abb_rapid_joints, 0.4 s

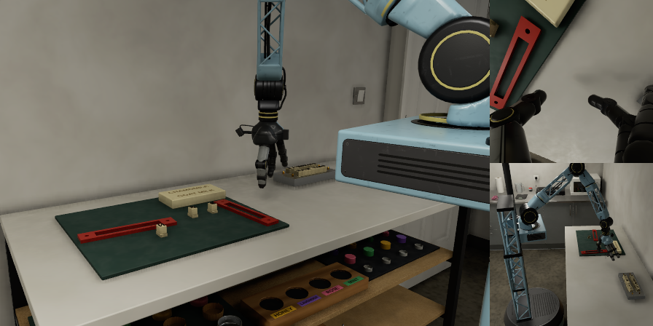R joints -3 46 -28 112 39 30 15, 637 -201 90, 1 -3 -100, 40 -92 3, 76, tips 0 -59 176, 30 125 157, 0 41 172, -30 124 157. Torso joints 666. Base. Camera -106 765 395, 64 -74 -21, -75 -66 2
MoveAbsJ [-3.3,46.3,-27.6,112.1,38.9,29.5,15.4], vmax, fine, tool0;
g_MoveTo 76.1;
Set_thumb [0.0,-58.6,176.0];
Set_index [30.3,124.8,156.8];
Set_middle [0.0,40.8,171.5];
Set_ring [-30.3,124.3,157.0];
Set_torso [665.9];
Set_base [0.0,0.0,0.0];

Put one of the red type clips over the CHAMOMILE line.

MoveAbsJ [-14.8,47.6,-28.7,118.2,50.2,27.0,37.4], vmax, fine, tool0;
g_MoveTo 55.2;
Set_thumb [0.0,-42.9,167.4];
Set_index [30.3,124.7,156.9];
Set_middle [0.0,34.4,159.8];
Set_ring [-30.3,124.1,157.2];
